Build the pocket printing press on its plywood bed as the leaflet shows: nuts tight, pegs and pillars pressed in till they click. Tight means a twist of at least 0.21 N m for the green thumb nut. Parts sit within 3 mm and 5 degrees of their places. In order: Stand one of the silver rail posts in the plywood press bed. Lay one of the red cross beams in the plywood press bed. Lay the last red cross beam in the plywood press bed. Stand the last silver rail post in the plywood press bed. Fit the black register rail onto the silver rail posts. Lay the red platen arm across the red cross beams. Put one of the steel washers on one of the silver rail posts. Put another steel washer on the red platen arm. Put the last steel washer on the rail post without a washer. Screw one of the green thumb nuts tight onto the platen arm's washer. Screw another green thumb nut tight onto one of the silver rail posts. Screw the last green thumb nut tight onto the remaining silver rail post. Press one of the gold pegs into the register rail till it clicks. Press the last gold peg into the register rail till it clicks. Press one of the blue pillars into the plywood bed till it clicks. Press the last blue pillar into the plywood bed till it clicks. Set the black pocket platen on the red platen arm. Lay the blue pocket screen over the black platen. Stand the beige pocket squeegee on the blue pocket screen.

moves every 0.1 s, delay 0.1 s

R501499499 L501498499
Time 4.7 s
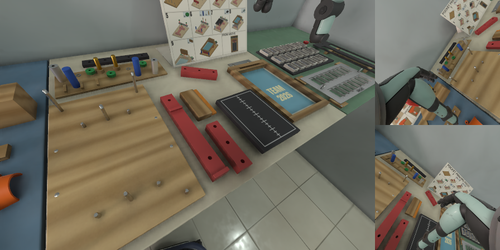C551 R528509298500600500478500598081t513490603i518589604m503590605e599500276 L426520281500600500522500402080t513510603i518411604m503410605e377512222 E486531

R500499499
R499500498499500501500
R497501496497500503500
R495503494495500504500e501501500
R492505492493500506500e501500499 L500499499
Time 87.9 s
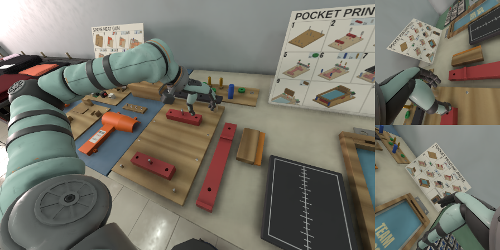C546 R614541271500600500527500596081t513490603i518589604m503590605e615522179 L500573332500600502404500472048t512491604i520430606m505430606e404536317 E536535

L507505473499518500500
L507505474499519500500
L507506474500519500500
L507506473500518500500
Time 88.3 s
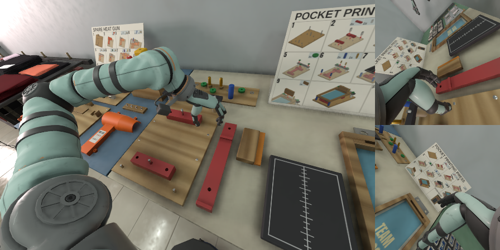C546 R614541271500600500527500596081t513490603i518589604m503590605e615522179 L503576320500600501400500500048t512491604i520430606m505430606e407540320 E536535

L507505473499518500500
L507506474499518500500
L507509474499518500500
L506514479499515500500
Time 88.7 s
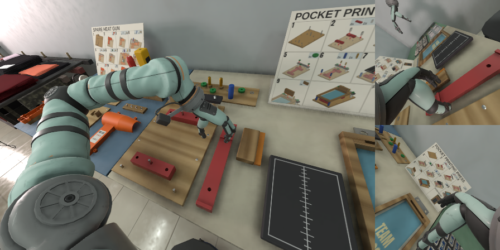C546 R614541271500600500527500596081t513490603i518589604m503590605e615522179 L506580309500600501404500527048t512491604i520430606m505430606e413546324 E536535

L503520487500509500500
L501519493
L499511497500501500500
L499504499
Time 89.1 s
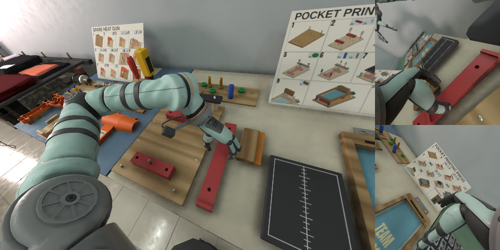C546 R614541271500600500527500596081t513490603i518589604m503590605e615522179 L508587303500600501409500541048t512491604i520430606m505430606e417553326 E536535

hold
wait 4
L499499500
hold
hold
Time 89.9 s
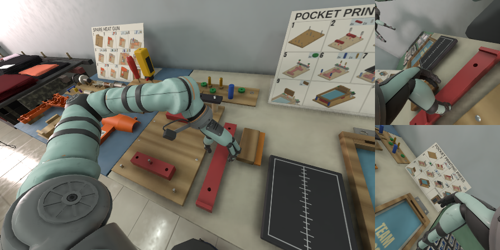C546 R614541271500600500527500596081t513490603i518589604m503590605e615522179 L508589303500600500409500542048t512491604i520430606m505430606e417554326 E536535

L500506500
L500513500
L499516499
L499514499
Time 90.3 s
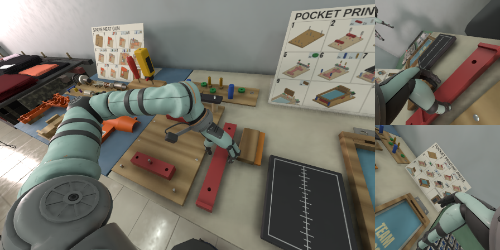C546 R614541271500600500527500596081t513490603i518589604m503590605e615522179 L508593303500600500409500542048t512491604i520430606m505430606e416556325 E536535

L500508499
hold
L499499499
Lt501496500i500502500m500503500
Lt501494500i500504500m500505500
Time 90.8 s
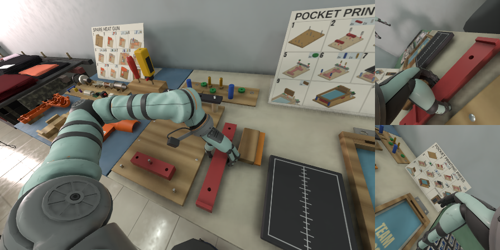C546 R614541271500600500527500596081t513490603i518589604m503590605e615522179 L508597303500600500409500542048t512491604i520430606m505430606e416558325 E536535

Li500504500m500505500
Lt500496500i500505500m500505500
Lt500496500i500505500m500506500
Lt500501500i500506499m500500499
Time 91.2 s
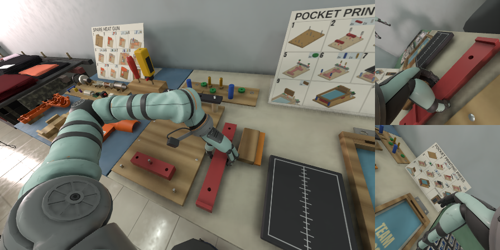C546 R614541271500600500527500596081t513490603i518589604m503590605e615522179 L508597303500600500409500542038t513486604i520435606m505435606e416558325 E536535

Lt500496500i500502500m500503499
Lt501487498i499505499m500506498
Lt501479495i499509498m500510497
Lt501478495i499510498m500511497
L500497499t502478495i499511498m500512497
L500491499
L499485499t502478494i499511498
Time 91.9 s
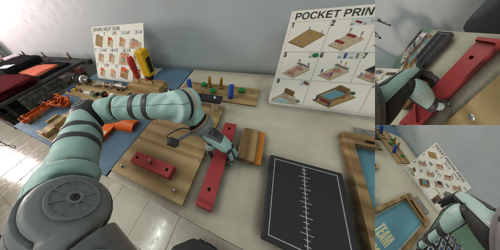C546 R614541271500600500527500596081t513490603i518589604m503590605e615522179 L508596303500600500409500542034t513484604i520437605m506437605e416558325 E536535

L499482499
L500481499
L500487499
L499493499
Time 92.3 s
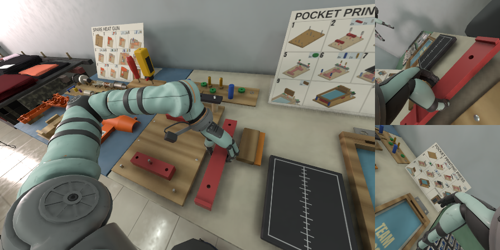C546 R614541271500600500527500596081t513490603i518589604m503590605e615522178 L508591303500600500409500542034t513484604i520437605m506437605e417554325 E536535

hold
hold
L500497499
hold
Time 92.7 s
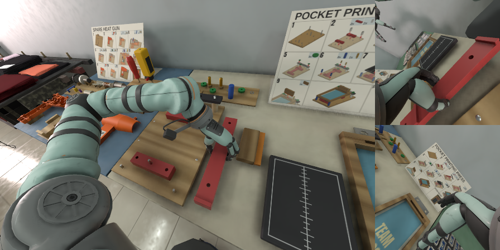C546 R614541271500600500527500596081t513490603i518589604m503590605e615522178 L508589303500600500409500542034t513484604i520437605m506437605e417554325 E536535

L499497499
hold
L499496499
L496488501
L491479503
L479477509
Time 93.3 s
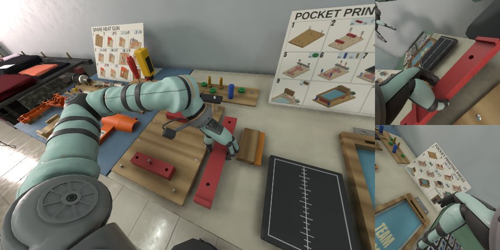C546 R614541271500600500527500596081t513490603i518589604m503590605e615522178 L508587303500600500409500542034t513484604i520437605m506437605e416552325 E536535

L467480514
L460482517500501499500
L458484518
L458486518
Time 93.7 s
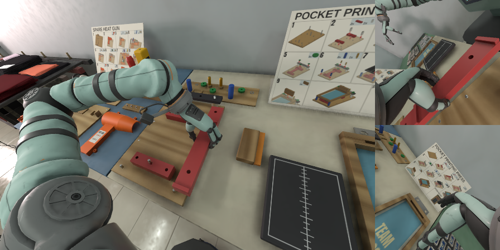C546 R614541271500600500527500596081t513490603i518589604m503590605e615522178 L495579309501600501409501542034t513484604i520437605m506437606e402540316 E536535

L459487518500501501500e487435455
L462491517e492458465
L465494516501500500500e487492479
L469499514e486509489
